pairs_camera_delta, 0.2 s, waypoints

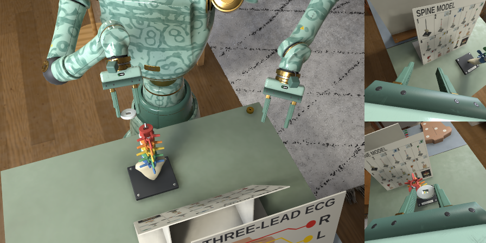R -154 -29 1127, 16 97 19, -97 19 -14, 45. L 277 -2 1184, -20 95 25, -95 -26 20, 57. Base. Camera 1218, 0 -60 -80

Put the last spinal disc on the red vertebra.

R: position x=+23 y=+17 z=-21 rotation rx=-1.1 ry=-2.3 rz=-2.8 grip=-10 | L: position x=+0 y=+0 z=+0 | base forward=+0 left=+0 turn_left=+0.0
